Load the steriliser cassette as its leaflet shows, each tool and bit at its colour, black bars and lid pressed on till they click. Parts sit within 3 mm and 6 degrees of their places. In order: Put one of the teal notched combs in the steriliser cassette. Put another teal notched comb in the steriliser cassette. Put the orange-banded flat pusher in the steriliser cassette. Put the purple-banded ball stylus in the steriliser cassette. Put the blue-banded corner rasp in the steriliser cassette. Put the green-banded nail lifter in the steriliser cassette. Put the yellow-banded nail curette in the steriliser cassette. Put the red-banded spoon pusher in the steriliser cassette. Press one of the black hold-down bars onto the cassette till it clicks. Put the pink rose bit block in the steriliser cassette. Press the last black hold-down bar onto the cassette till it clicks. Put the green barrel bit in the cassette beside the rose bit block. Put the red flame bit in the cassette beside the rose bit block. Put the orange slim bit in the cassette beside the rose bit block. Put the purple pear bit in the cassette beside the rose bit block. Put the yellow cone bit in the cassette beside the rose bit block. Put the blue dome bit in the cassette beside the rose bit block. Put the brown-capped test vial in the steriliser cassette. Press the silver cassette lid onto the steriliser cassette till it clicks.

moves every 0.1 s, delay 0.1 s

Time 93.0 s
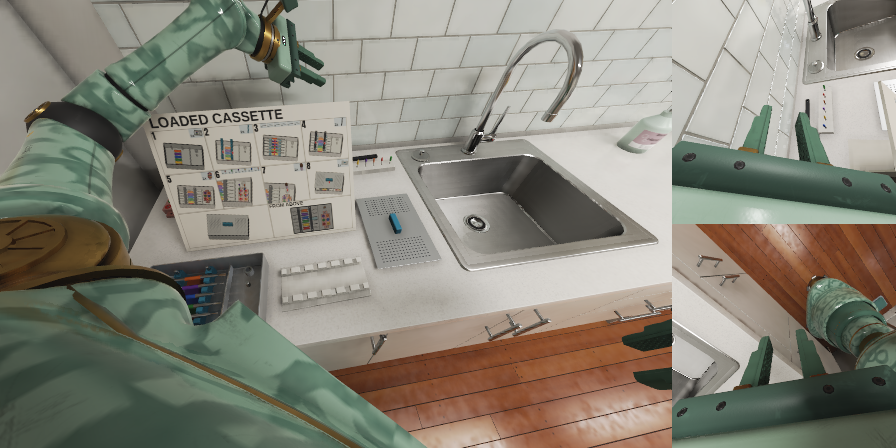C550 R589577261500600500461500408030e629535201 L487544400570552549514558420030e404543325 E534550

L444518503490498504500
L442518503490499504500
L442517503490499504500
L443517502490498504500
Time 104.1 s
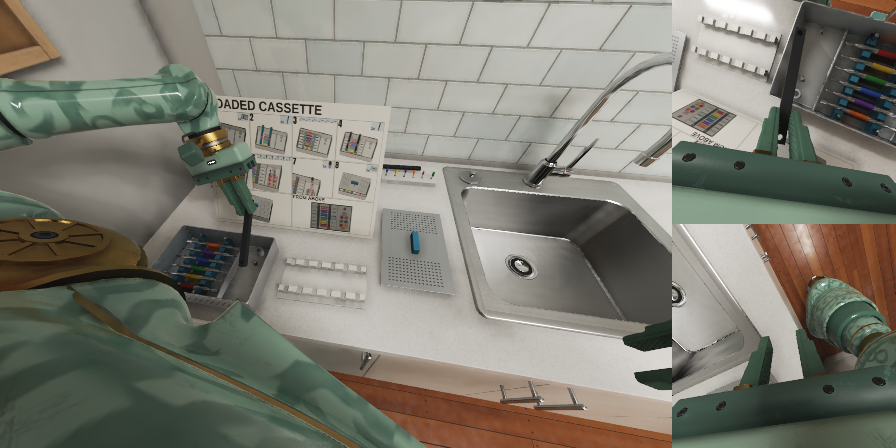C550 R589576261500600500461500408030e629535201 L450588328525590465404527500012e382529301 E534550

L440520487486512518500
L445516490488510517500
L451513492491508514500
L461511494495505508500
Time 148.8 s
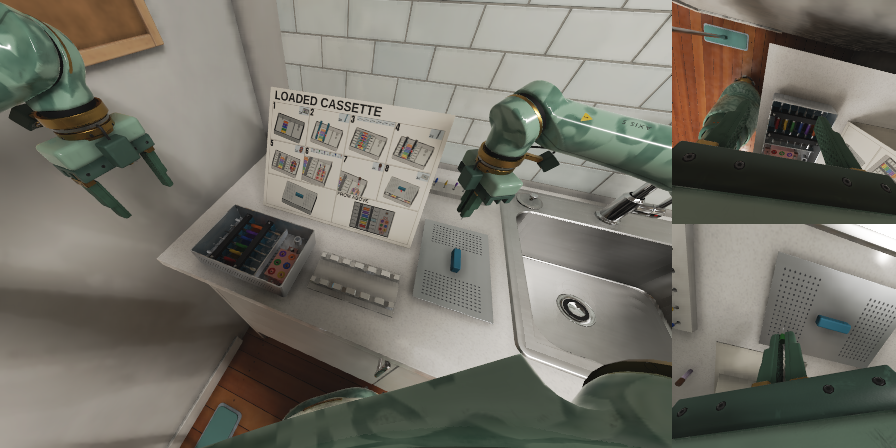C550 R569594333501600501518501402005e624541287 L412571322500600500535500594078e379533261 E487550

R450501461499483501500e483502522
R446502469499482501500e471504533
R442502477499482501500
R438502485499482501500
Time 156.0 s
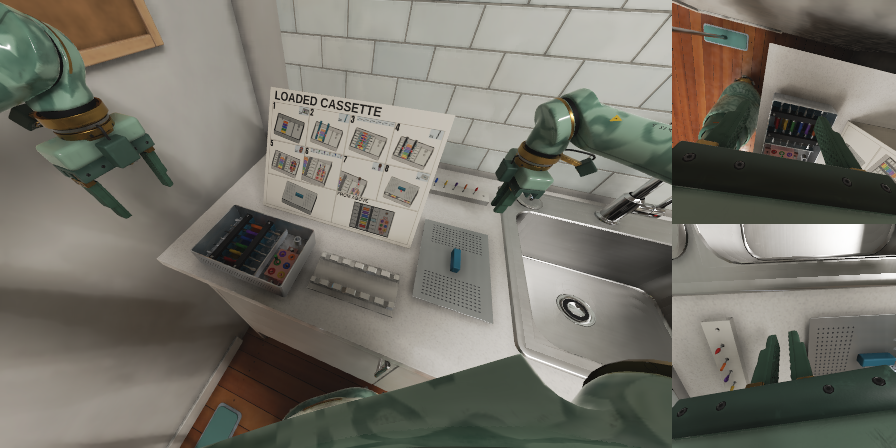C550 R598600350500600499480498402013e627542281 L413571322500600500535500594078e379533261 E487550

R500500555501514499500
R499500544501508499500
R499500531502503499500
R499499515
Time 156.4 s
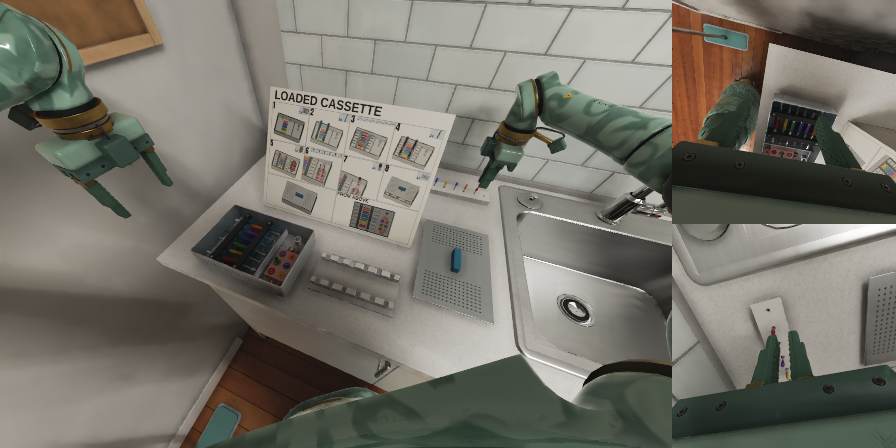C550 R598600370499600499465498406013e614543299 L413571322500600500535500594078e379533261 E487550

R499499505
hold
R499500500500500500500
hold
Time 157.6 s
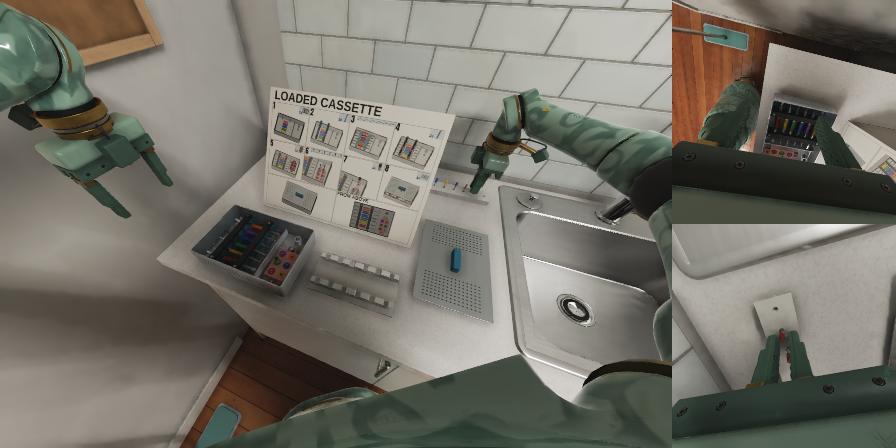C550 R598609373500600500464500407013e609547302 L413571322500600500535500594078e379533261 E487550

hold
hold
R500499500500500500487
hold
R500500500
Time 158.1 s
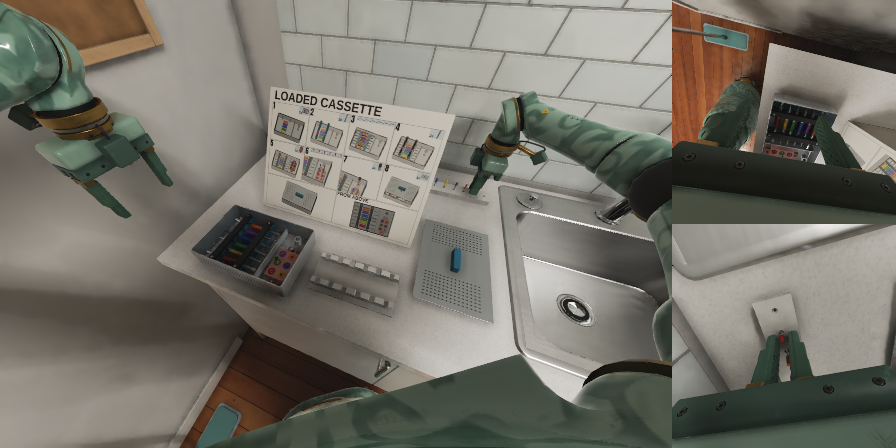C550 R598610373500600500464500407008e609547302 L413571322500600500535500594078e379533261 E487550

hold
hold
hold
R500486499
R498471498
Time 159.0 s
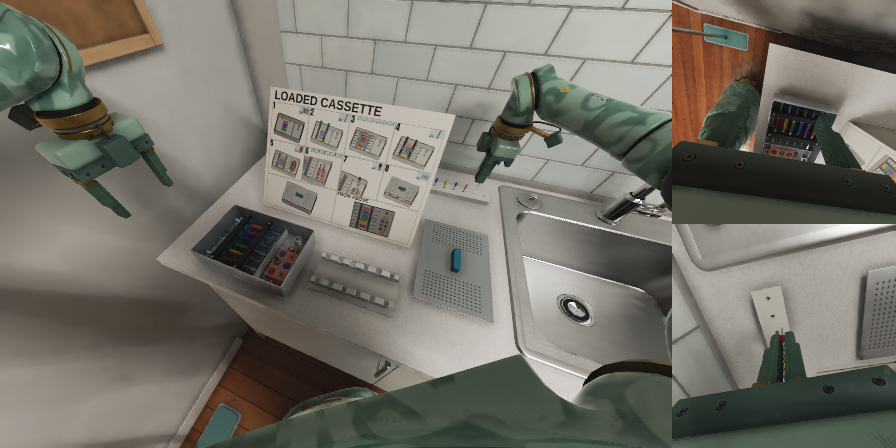C550 R594595369500600501472501404004e614541299 L413571322500600500535500594078e379533261 E487550

R462498448499482501500
R462500446499482501500
R461501446499483501500
R460502448498483501500
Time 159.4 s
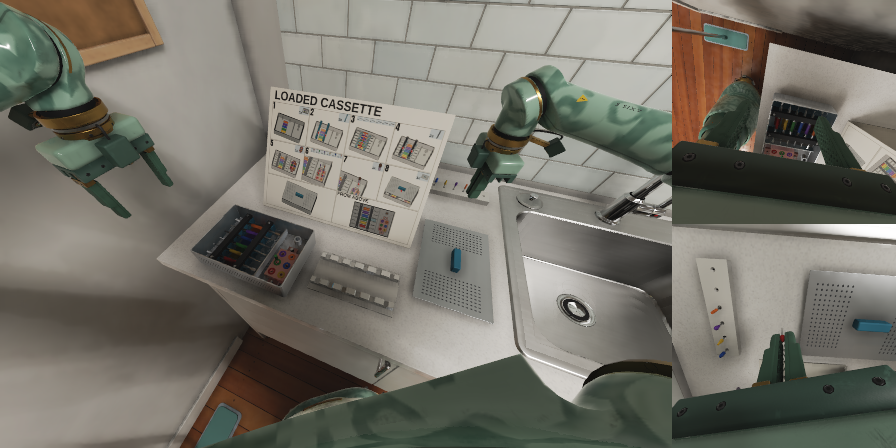C550 R579593347501600501498501400004e622540289 L413571322500600500535500594078e379533261 E487550

R459502450498482501500
R458501452499482501500
R455501456499482500500e491500514
R452502461499482500500
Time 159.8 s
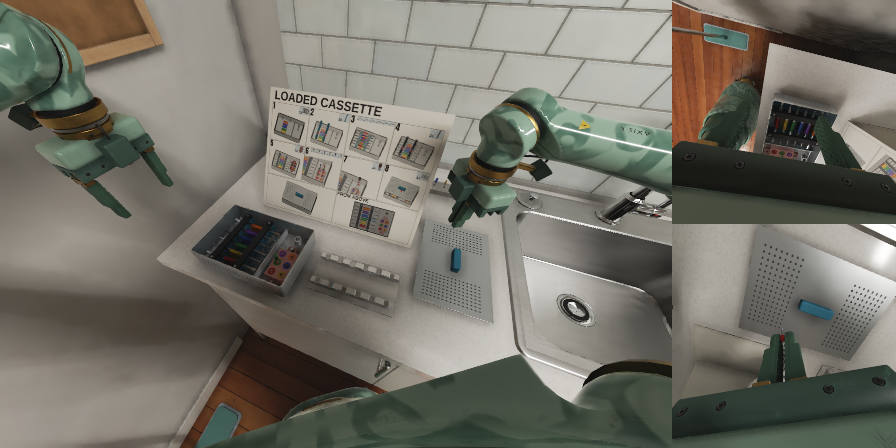C550 R562593326500600501523501403004e623541287 L413571322500600500535500594078e379533261 E487550

R446502470499482501500
R441502478499482501500
R438502485499482501500
R436502490499483501500
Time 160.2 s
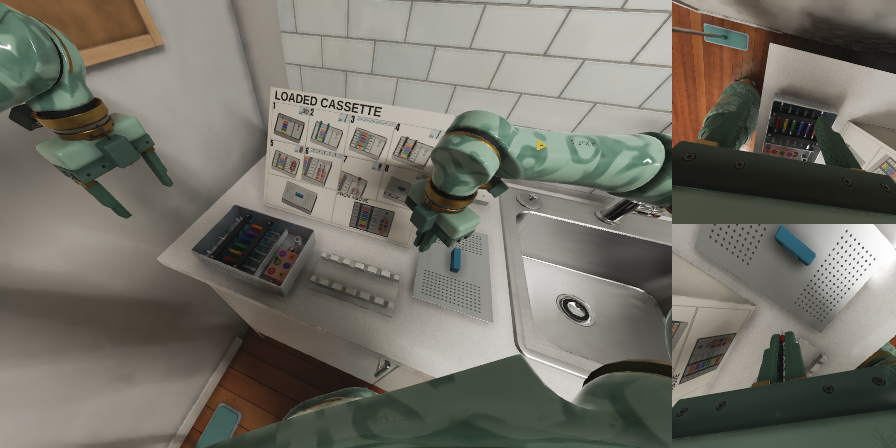C550 R539594312501600500549500413004e610543302 L413571322500600500535500594078e379533261 E487550

R435501493500483501500
R435501495500482501500
R436501496500482501500
R436502497500482501500
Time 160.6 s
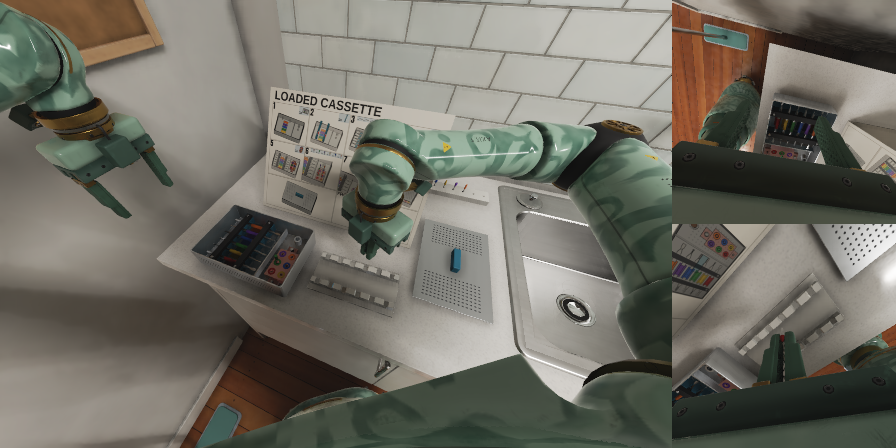C550 R512595309501600500570499428004e583545317 L413571322500600500535500594078e379533261 E487550

R436501497500482501500
R437501496500482501500
R438501496501483502500
R442501497501485502500
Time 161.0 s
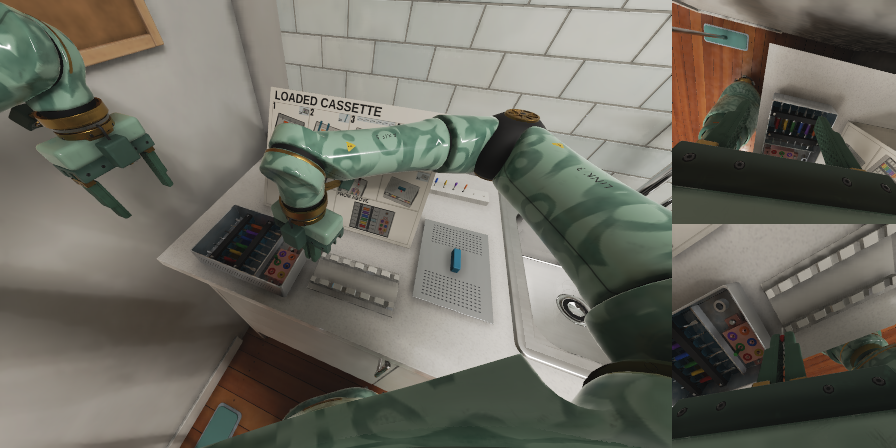C550 R485596307502600499586498449004e555543321 L413571322500600500535500594078e379533261 E487550

R454501497500490501500
R467501497500495501500
R482500498
R494500499
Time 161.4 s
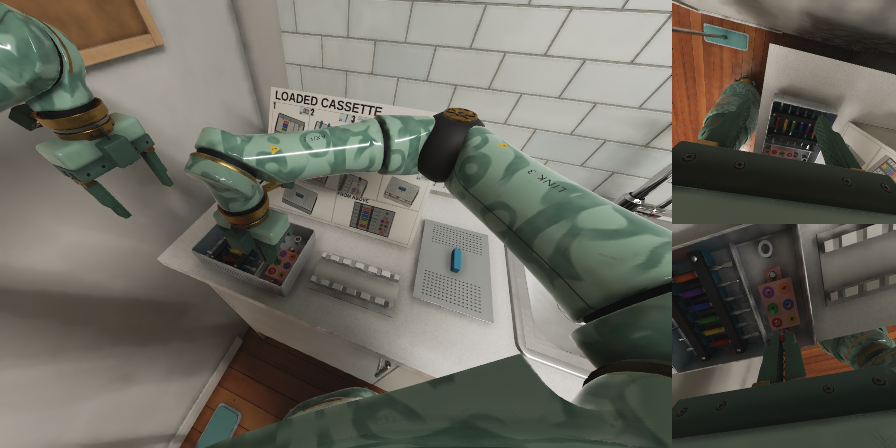C550 R465596306501600500593499463004e536542317 L413571322500600500535500594078e379533261 E487550

hold
hold
R500507499
R501514499501500499500
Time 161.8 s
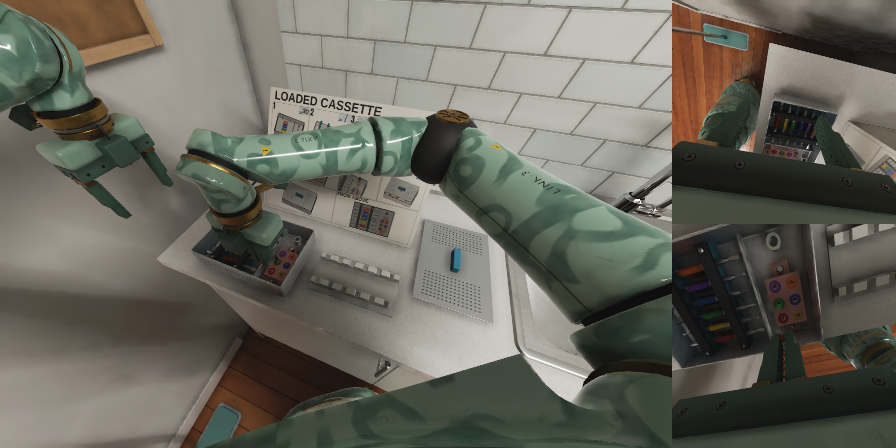C550 R463596306500600500593500464004e535542317 L413571322500600500535500594078e379533261 E487550

R501518499
R501519499501499499500
R500517499
R500514499
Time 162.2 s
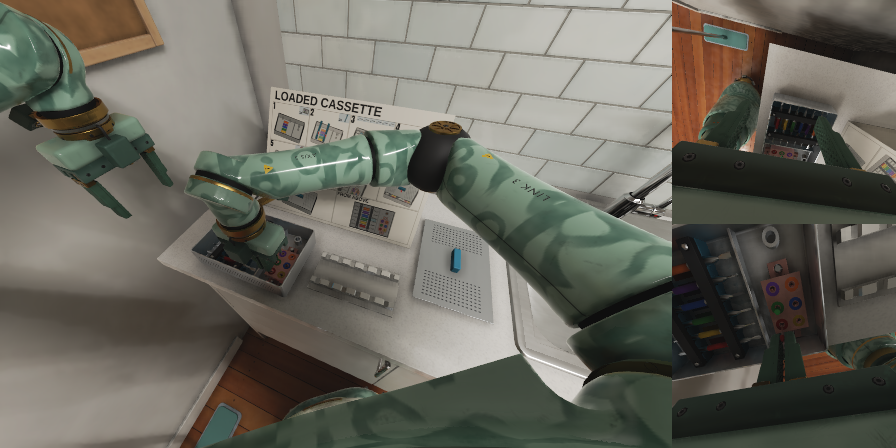C550 R464604306502600501593499464004e534546317 L413571322500600500535500594078e379533261 E487550

R500510499
R500507499
hold
hold
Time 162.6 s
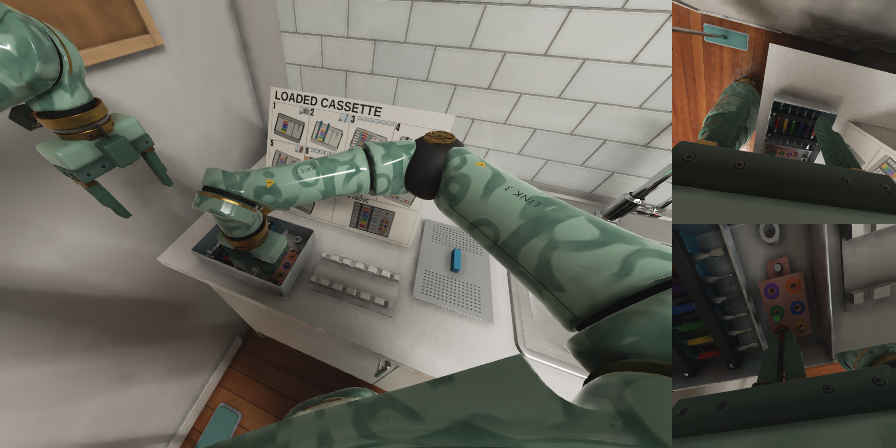C550 R463609306502600502593499464004e534549316 L413571322500600500535500594078e379533261 E487550

hold
R500500500500500500510
R500500499500500500508
hold
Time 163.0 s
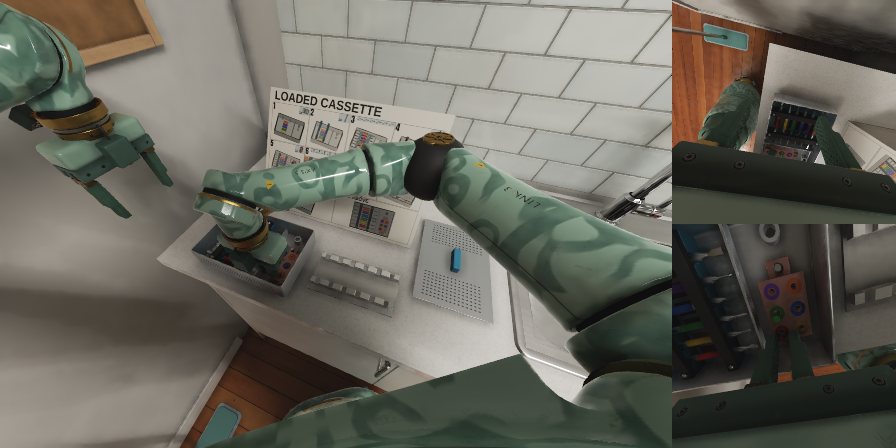C550 R463609306502600502593499464014e534549316 L413571322500600500535500594078e379533261 E487550

hold
R501492500500501500500
R502479500500502500500
R513472502500505500500
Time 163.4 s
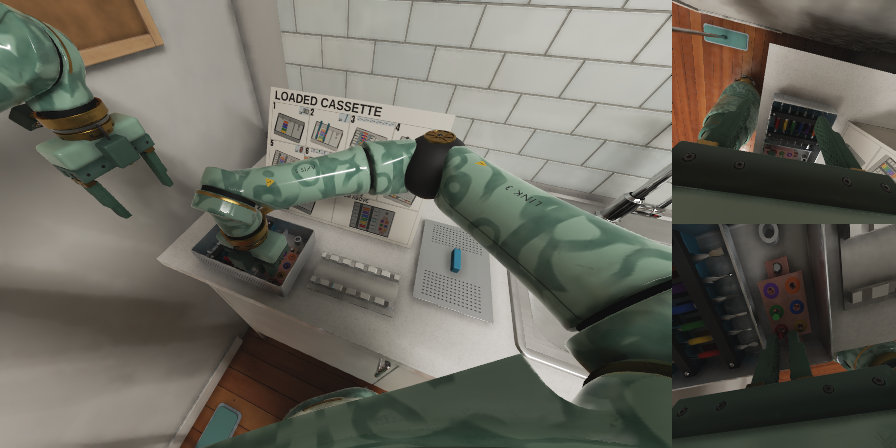C550 R464607306502600502593499463012e534548316 L413571322500600500535500594078e379533261 E487550

R533474504500510500500
R549482506500514500500
R558492507499516500500
R561499507499516500500
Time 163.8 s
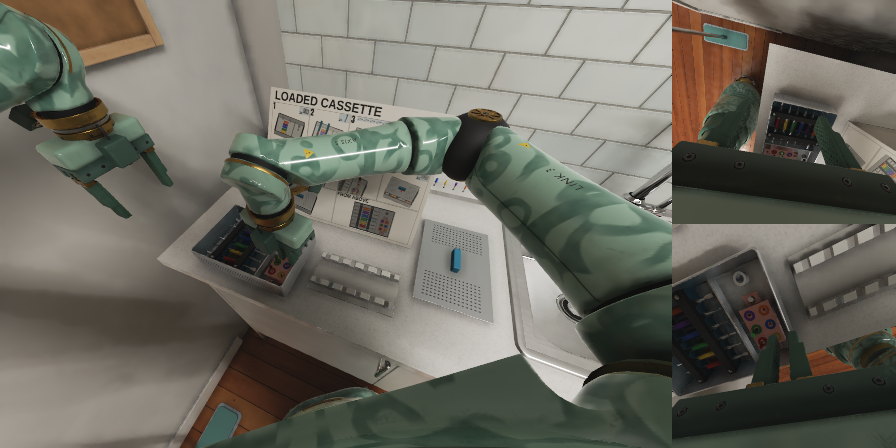C550 R476598307501600502587500452012e547543320 L413571322500600500535500594078e379533261 E487550

R561501507499516499500
R562501507499516499500
R562502506500516499500
R562502506500516499500
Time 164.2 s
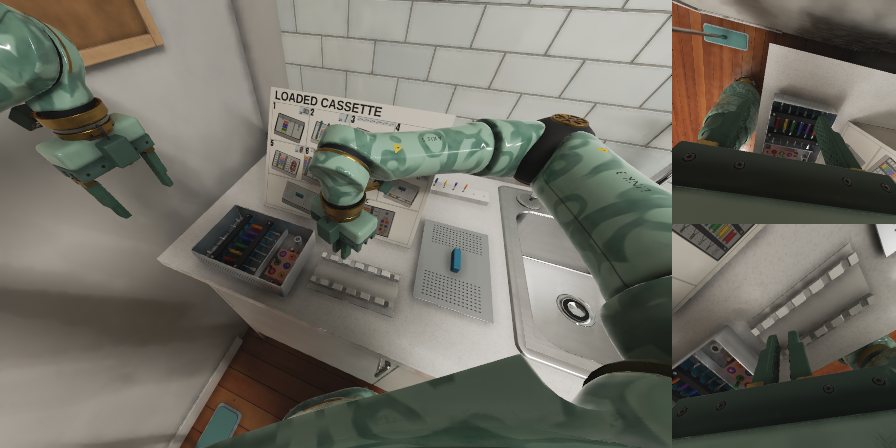C550 R506598312501600501571500430012e574544319 L413571322500600500535500594078e379533261 E487550

R562501507500516499500
R562501507499516500500
R562501507499516500500
R562501507500516499500
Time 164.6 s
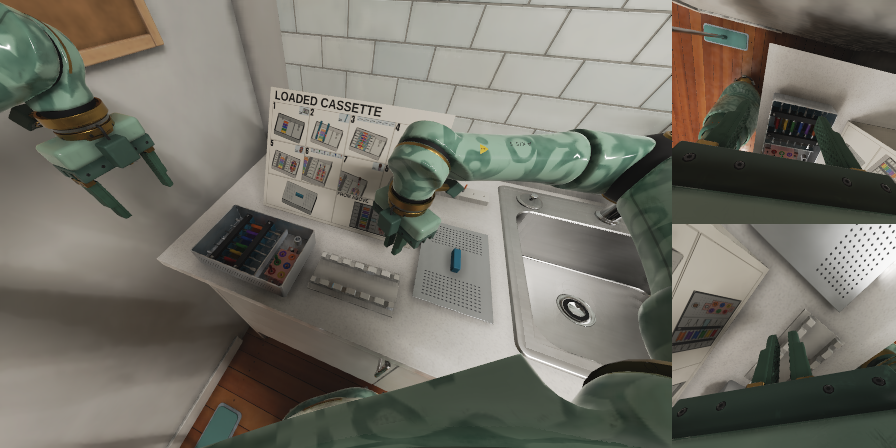C550 R532598315500600500552500415012e601545309 L413571322500600500535500594078e379533261 E487550

R561502507500516499500
R561502507500516499500
R562501507500516499500
R562501507500516499500
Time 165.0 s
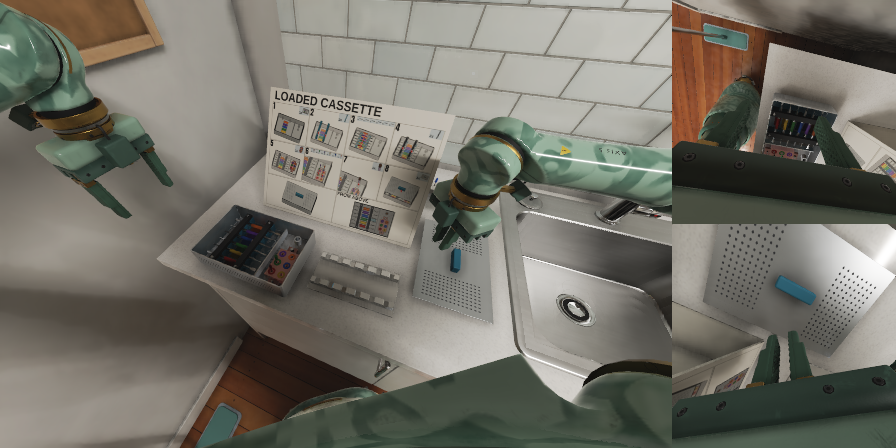C550 R558599319500600500530500405012e622543290 L413571322500600500535500594078e379533261 E487550

R562501508500516499500
R557501516500515499500
R549501529500515500500
R537501543500516500500
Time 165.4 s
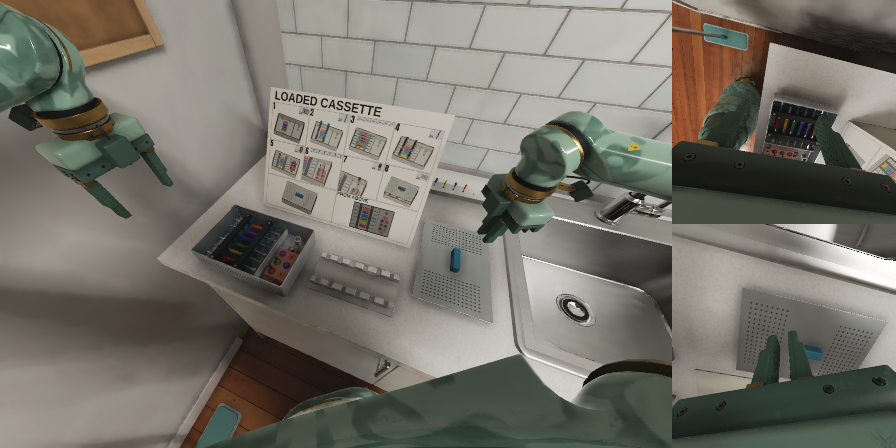C550 R583599325500600500507499400012e632540272 L413571322500600500535500594078e379533261 E487550

R525501553500516499500
R513501559501516499500
R505501561501516499500e474503545
R500500561501516499500
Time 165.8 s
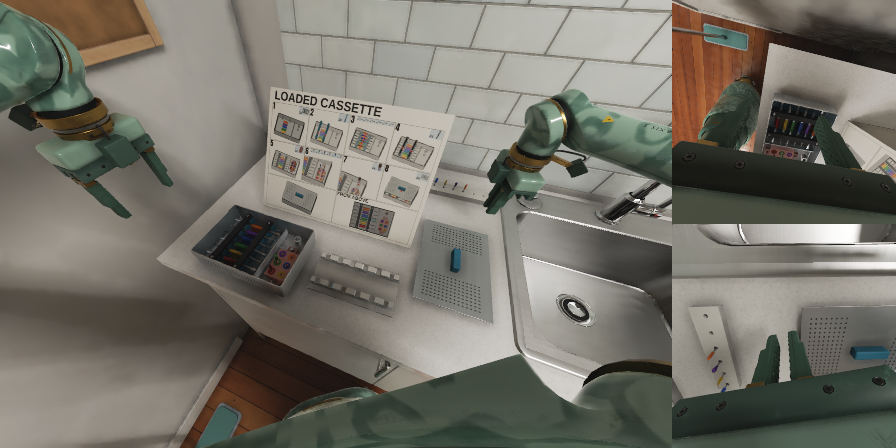C550 R593600348499600499483499401012e627542281 L413571322500600500535500594078e379533261 E487550

R497499559501515499500
R496501550501511499500
R497500538502506499500
R498500524
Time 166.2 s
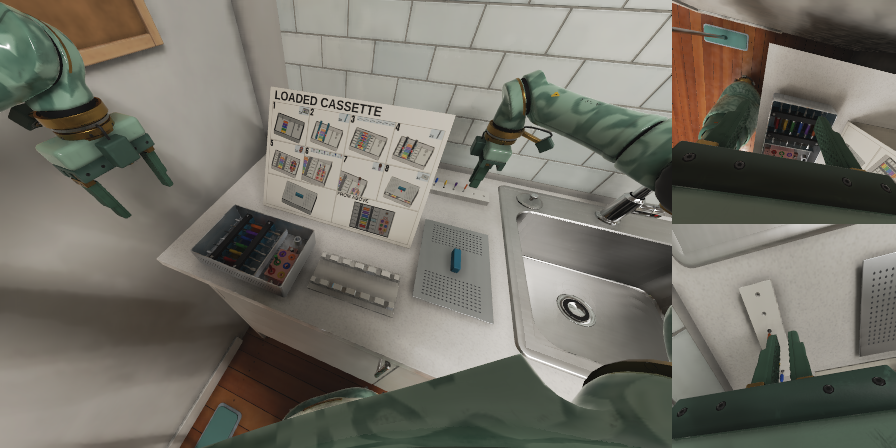C550 R592600371500600499465498406012e612542300 L413571322500600500535500594078e379533261 E487550

R499500511
hold
hold
hold
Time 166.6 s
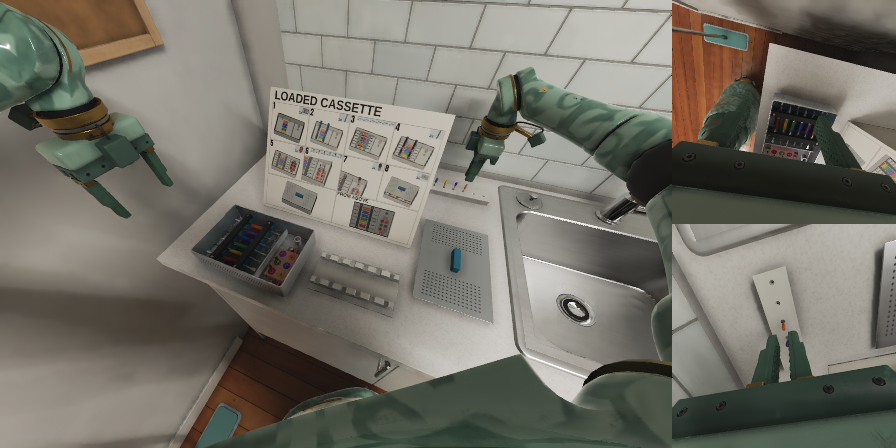C550 R592600376500600500464500407012e607543305 L413571322500600500535500594078e379533261 E487550

R500508500500500500503
R500517500
R500519500
R500516500
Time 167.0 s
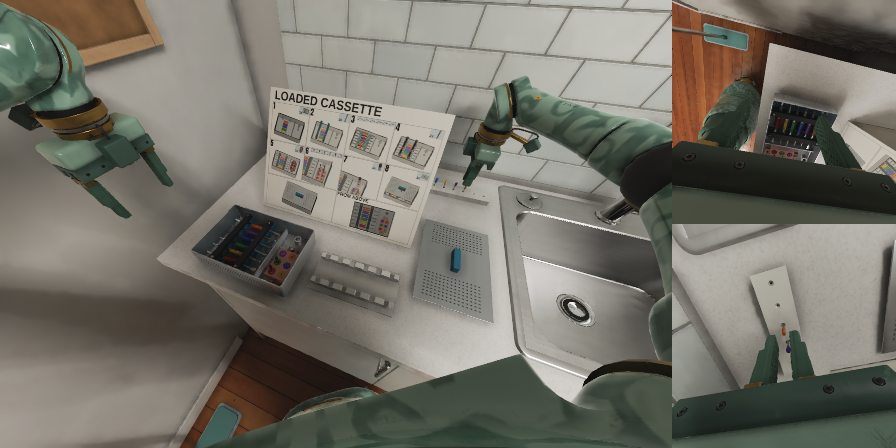C550 R592605376500600500464500407015e606544305 L413571322500600500535500594078e379533261 E487550

R499511499
R500508499
R500504500
hold
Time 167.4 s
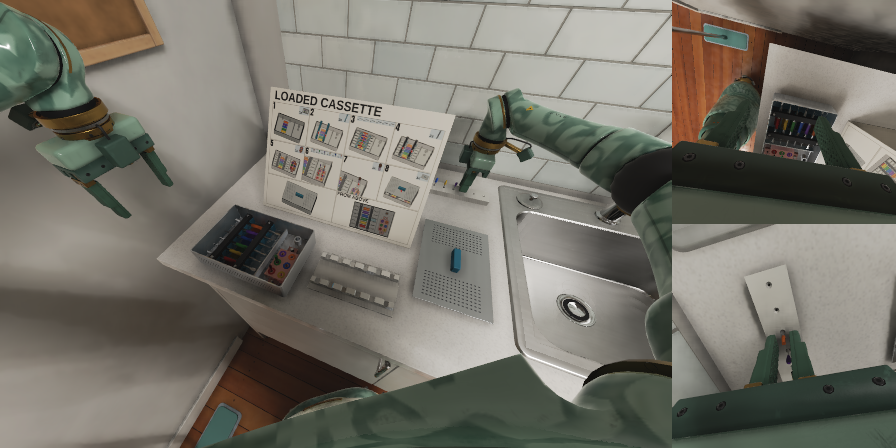C550 R592609376500600500464500407015e606547305 L413571322500600500535500594078e379533261 E487550

hold
R500499499500500500485
hold
hold
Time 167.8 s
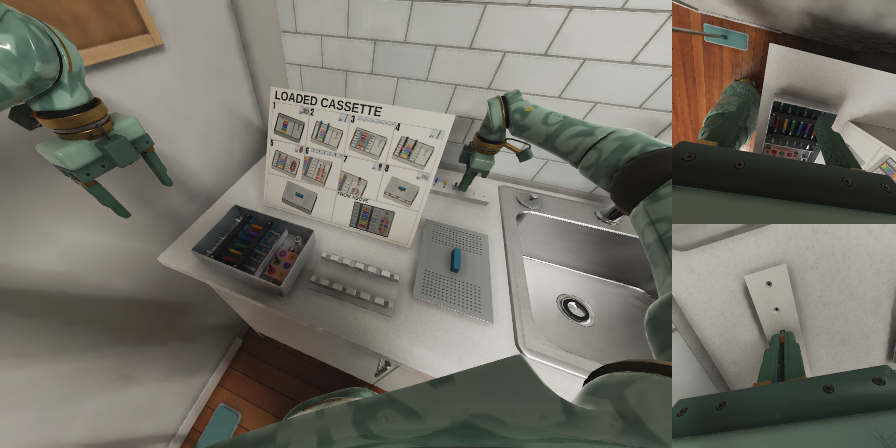C550 R591610376500600500464500407003e605547305 L413571322500600500535500594078e379533261 E487550

hold
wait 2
R500487500
R499472498
R494462488500495500500
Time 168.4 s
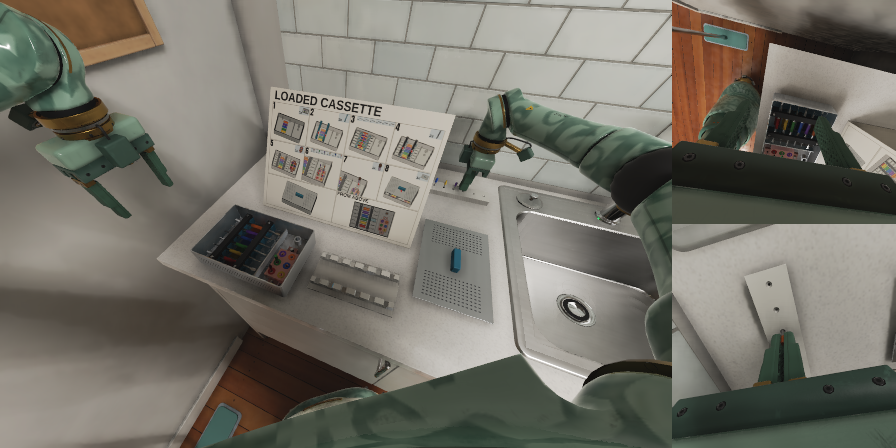C550 R591608376500600500464500407003e606546305 L413571322500600500535500594078e379533261 E487550

R488462477500489500500
R481474463500485500500
R475489451499483500500
R472497446499482501500
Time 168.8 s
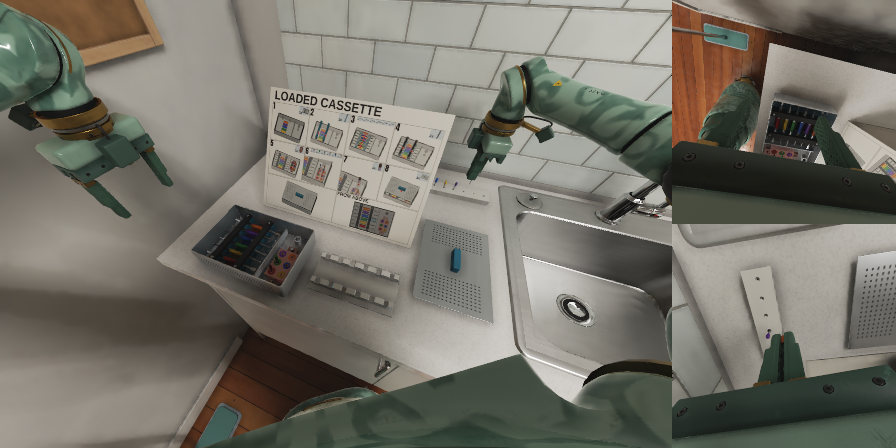C550 R587594367501600501477501403003e614540299 L413571322500600500535500594078e379533261 E487550

R471501445498482501500
R470502445498482500500
R470502444499483500500
R471501444499482501500
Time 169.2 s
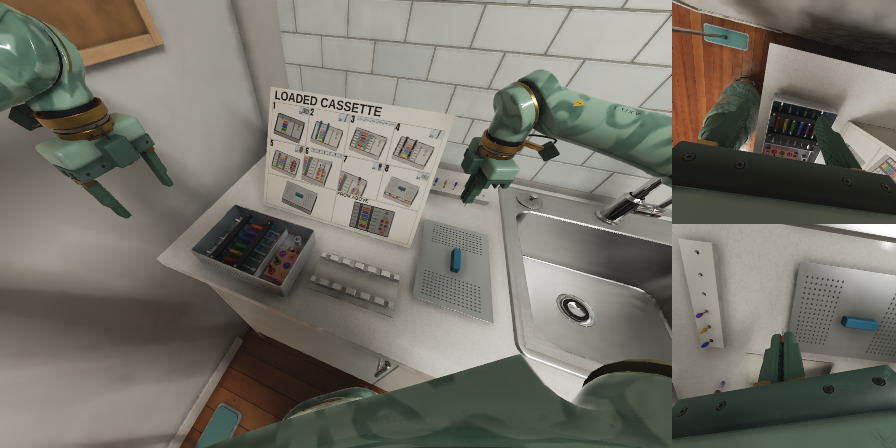C550 R575593343501600501504501400003e622540289 L413571322500600500535500594078e379533261 E487550

R471501445498482501500
R468502448498482501500
R463502452499482500500
R454502462499482500500e482502527
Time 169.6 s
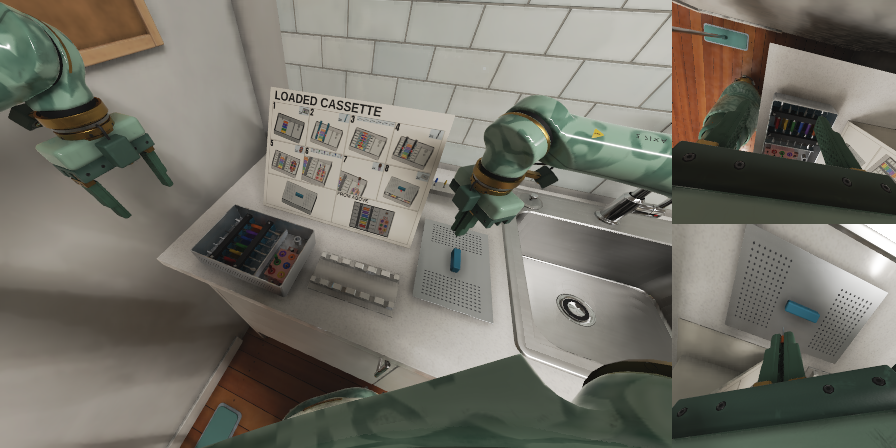C550 R562594320500600501530501405003e625540285 L413571322500600500535500594078e379533261 E487550

R446502474499482501500e468503541
R441502486499482501500e456505548
R439502494499482501500e446505548
R438502501499483501500
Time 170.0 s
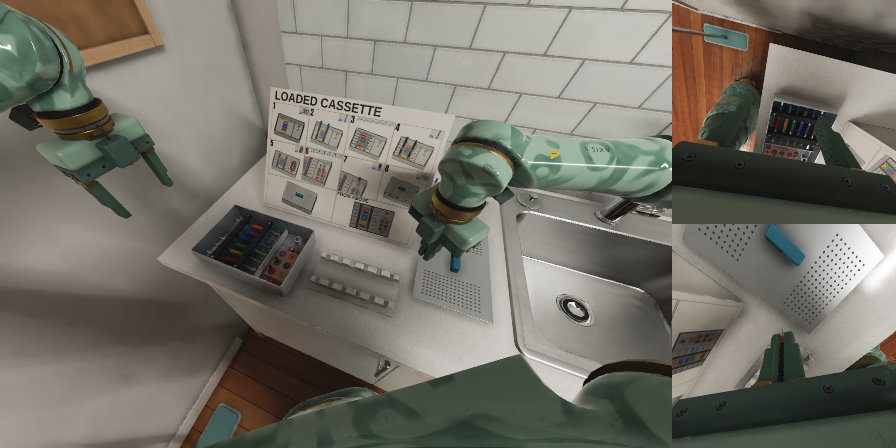C550 R540595308501600501554500416003e612542300 L413571322500600500535500594078e379533261 E487550

R438502505500483501500
R438501507500482501500
R438501508500482501500
R438502508500482501500
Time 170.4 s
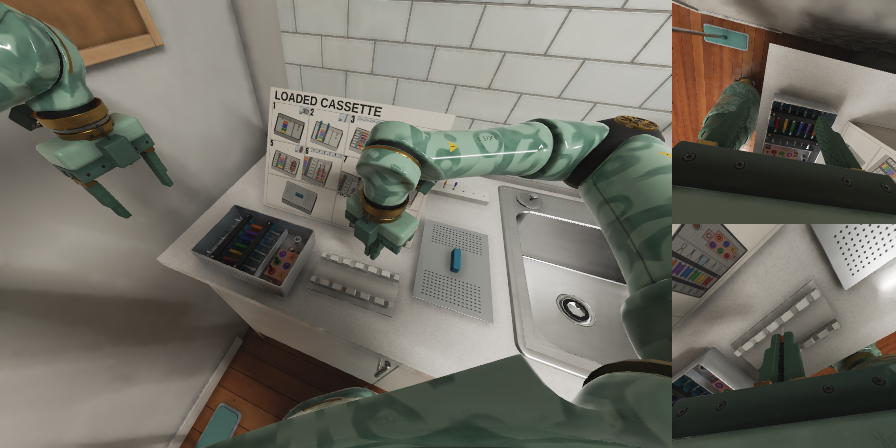C550 R514596310501600500574499433003e586543316 L413571322500600500535500594078e379533261 E487550

R438502509501482501500
R440501509501483501500
R444501508500484501500
R455501506500489501500
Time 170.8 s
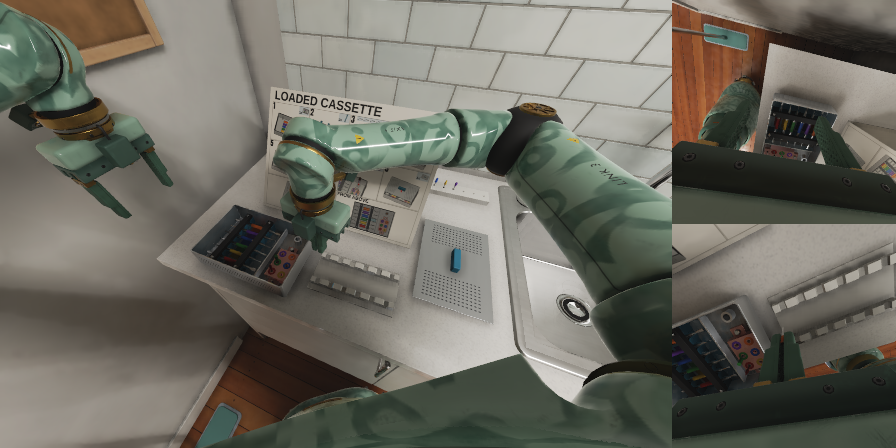C550 R488596313501600500589499455003e559541321 L413571322500600500535500594078e379533261 E487550

R469501504
R484500502
R494500500
hold
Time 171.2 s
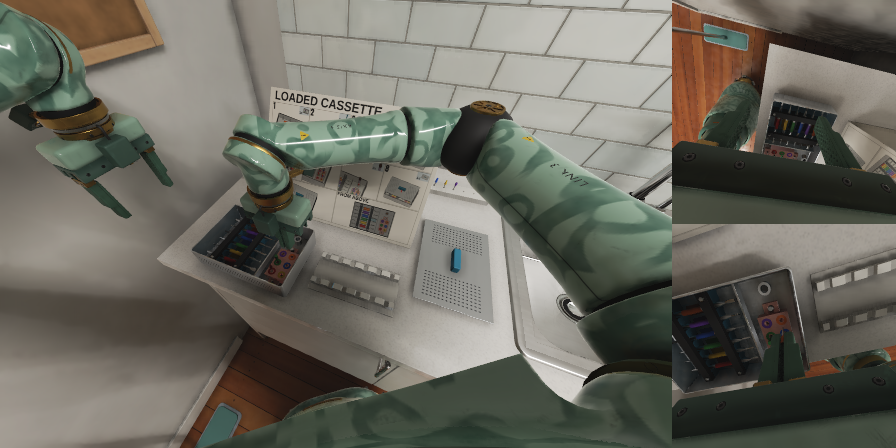C550 R474597315501600500593499463003e546541320 L413571322500600500535500594078e379533261 E487550

hold
R500506499501499500500
R500514498
R500518497501500500500
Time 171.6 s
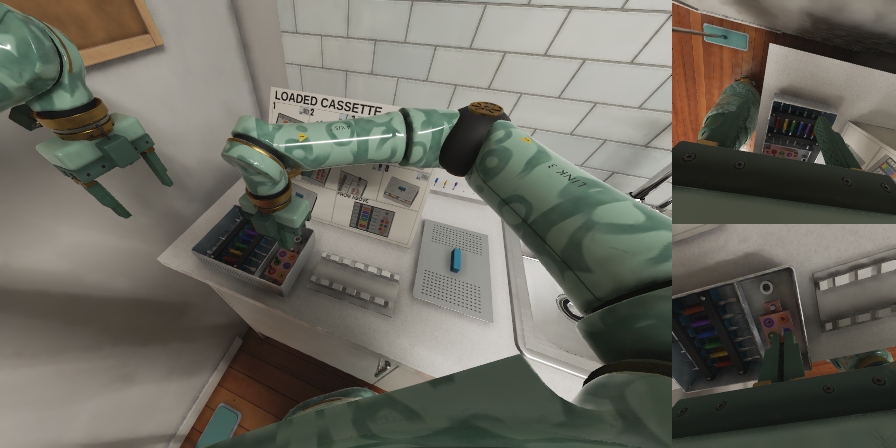C550 R473597315500600500593500463003e545541320 L413571322500600500535500594078e379533261 E487550

R500518498501500500500
R500517499
R500514499
R500510500
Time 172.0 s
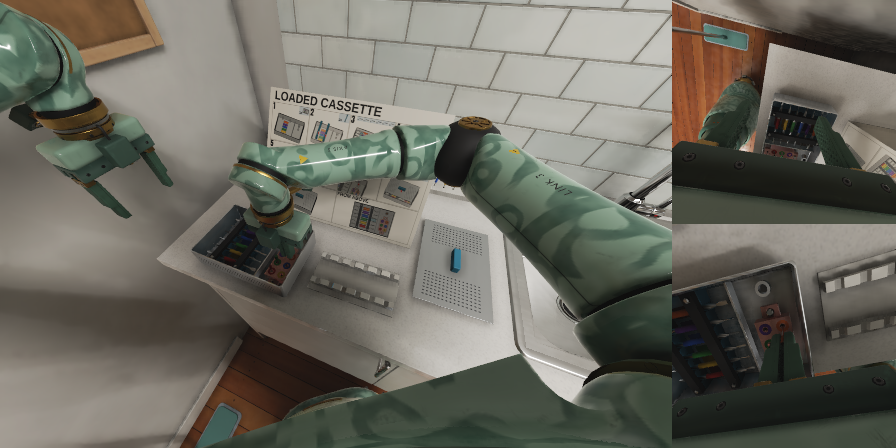C550 R473606315501600501593500464003e545546319 L413571322500600500535500594078e379533261 E487550

R500509499
hold
hold
hold
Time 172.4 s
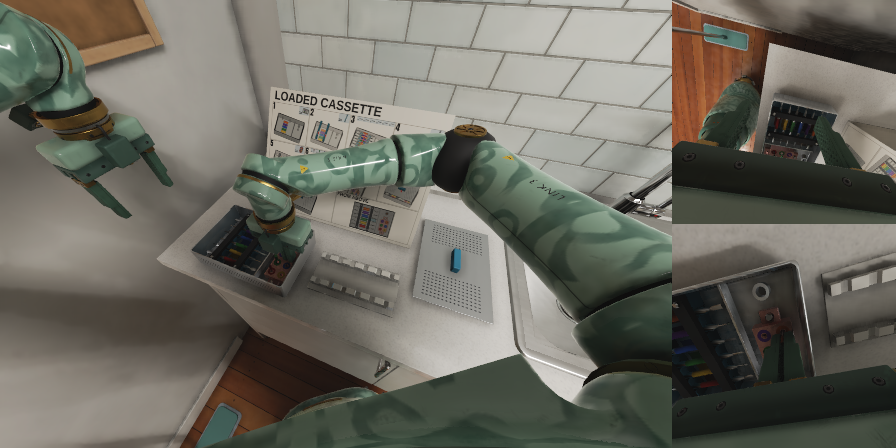C550 R473609315501600502593500464003e545548319 L413571322500600500535500594078e379533261 E487550

R500500498500500500510
hold
hold
hold
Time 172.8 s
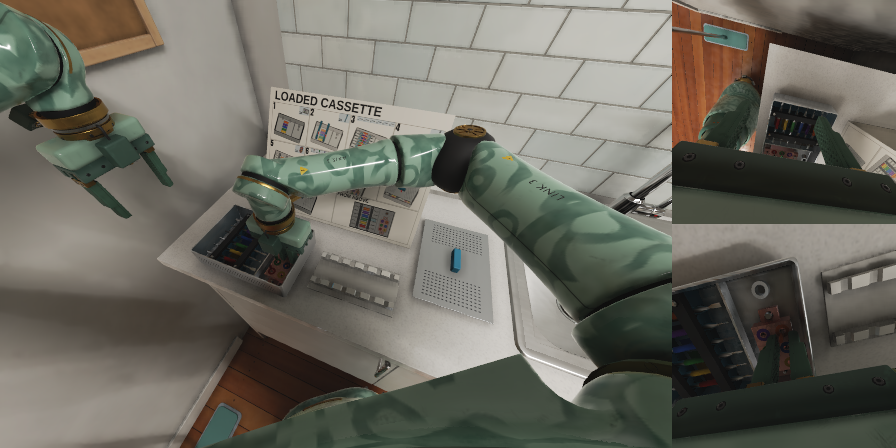C550 R473609315501600502593500464013e545548319 L413571322500600500535500594078e379533261 E487550

R501492500
R502479500500502500500
R513473501500506500500
R532474503499511500500
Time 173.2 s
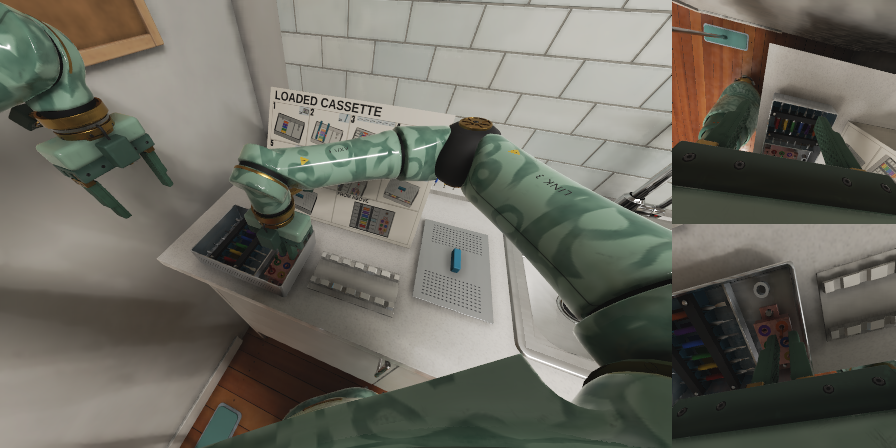C550 R473605315501600502593500463013e545545319 L413571322500600500535500594078e379533261 E487550

R548482504499515500500
R557492505500517500500
R560499505500517500500
R561501505499517499500
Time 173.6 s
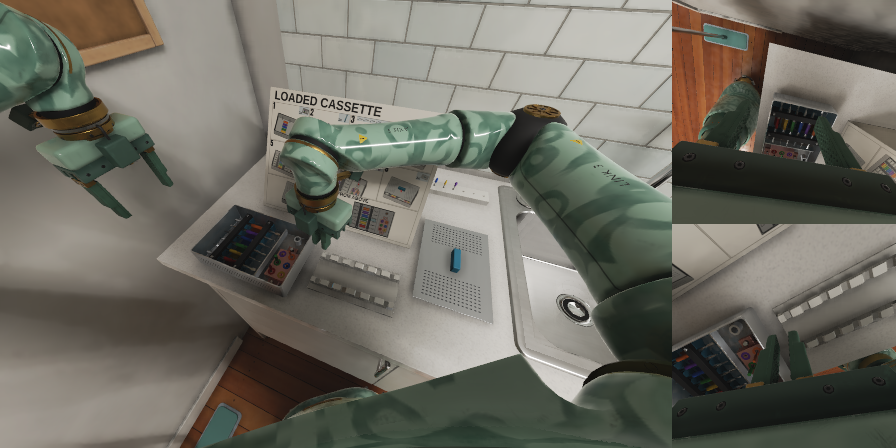C550 R495597317500600502582501442013e564542321 L413571322500600500535500594078e379533261 E487550

R561501505499517499500
R561501505499517499500
R561502505499518499500
R561502505500518499500
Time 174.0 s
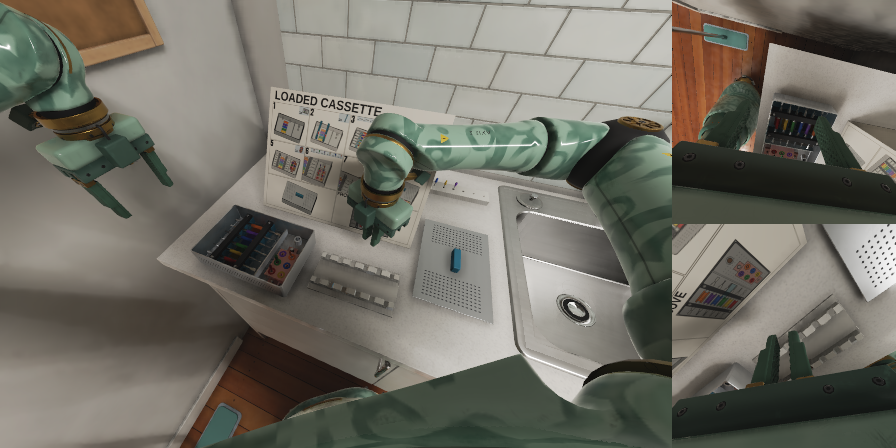C550 R518598320500600501567501425013e590543314 L413571322500600500535500594078e379533261 E487550

R562501505500517499500
R562501505500517500500
R561501505500517500500
R561502505499517499500
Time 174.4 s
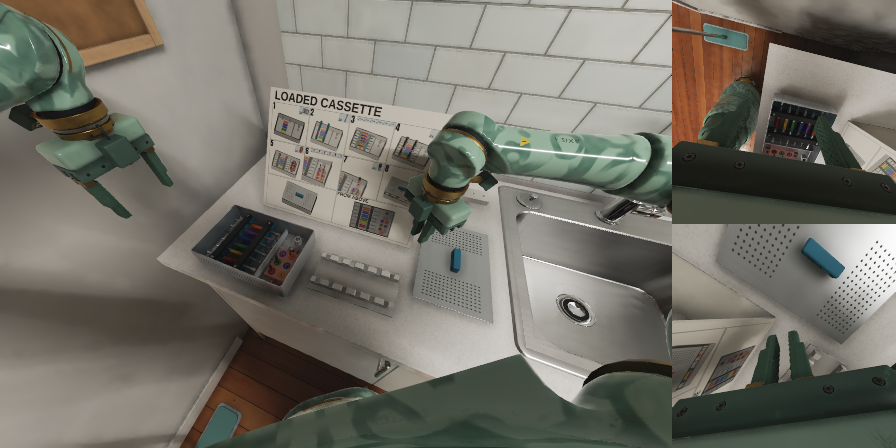C550 R548599323500600501542501409013e613543299 L413571322500600500535500594078e379533261 E487550

R561502505499517499500
R561501506500517499500
R557501513500517499500
R550501526500517499500
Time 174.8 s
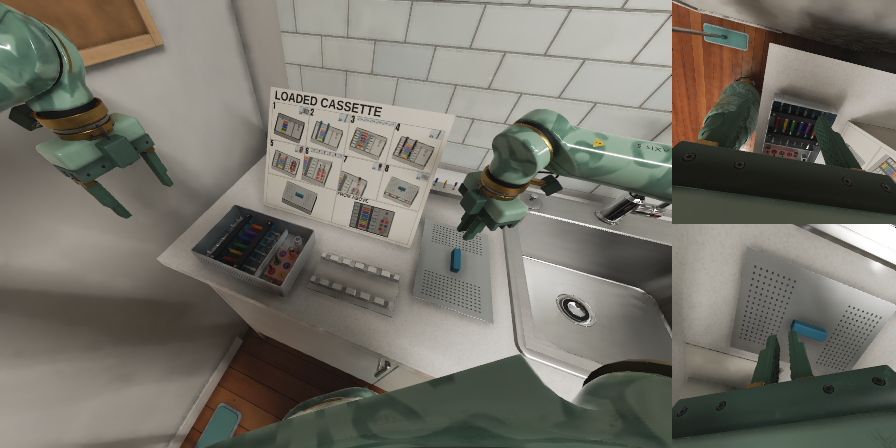C550 R574599326500600500517500401013e628541281 L413571322500600500535500594078e379533261 E487550

R539501540500517499500
R524501551500517499500
R511501558500517500500
R502501561501517500500e472502542
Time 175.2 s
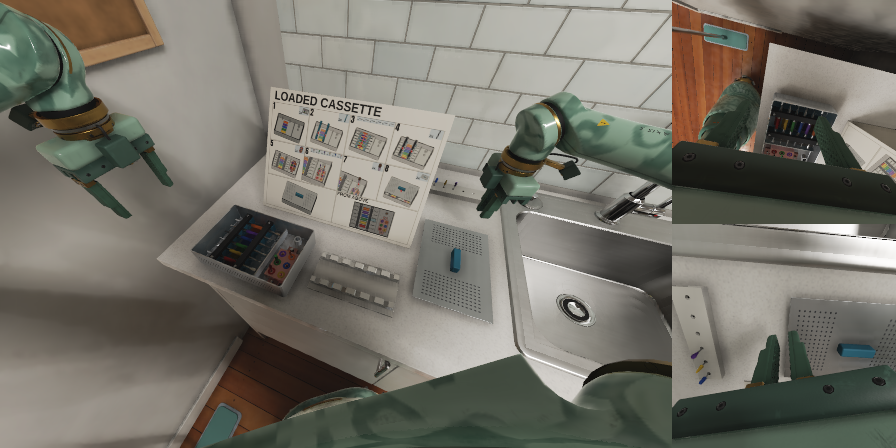C550 R587600341500600499495499400013e627541281 L413571322500600500535500594078e379533261 E487550

R497501560501517499500
R494500558501517499500
R493500549501513499500
R494500537502506499500
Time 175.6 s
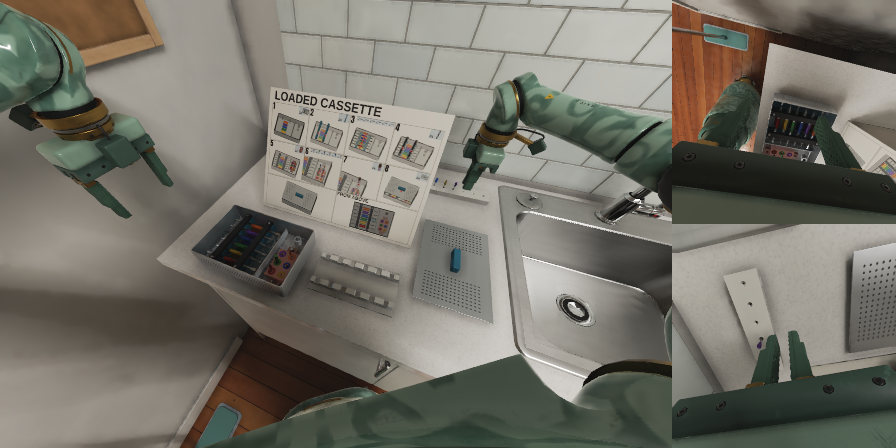C550 R586600370499600498467498406013e613542300 L413571322500600500535500594078e379533261 E487550

R496500523
R498499510
R499499503
hold
